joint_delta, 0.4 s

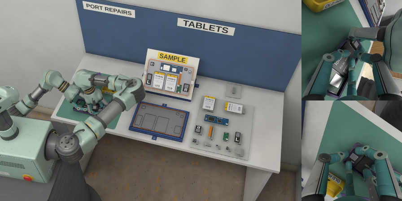R joints 96 36 -105 117 124 -114 32, 426 -208 21, -1 -26 -96, 8 96 -26, 27, tips 0 -17 145, 24 4 143, -23 4 143. L joints 42 2 -38 95 -141 104 -75, 433 -149 27, -16 -79 -59, -14 -57 81, 14, tips 0 14 147, 14 -7 147, -13 -7 147. Torso joints 260. Base. Camera -597 -644 1499, 60 10 -79, 17 -99 0

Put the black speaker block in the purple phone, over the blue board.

R501500494496505498497485t500500500i491505501m508505501 L495501494488496499495532t500500500i507481503m484473506 T499 B500500500
